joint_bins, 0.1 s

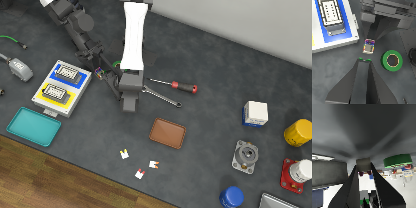R joints 76 29 102 1 97 6, 206 202 23, 30 68 -67, -92 40 -1, 26. L joints -19 12 113 83 67 39, 256 270 96, -27 -52 -81, -90 44 2, 21. Camera 770 551 998, -46 -7 -88, -35 93 11

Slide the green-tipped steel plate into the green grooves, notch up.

128 128 128 128 128 128 55 128 133 141 121 118 122 58
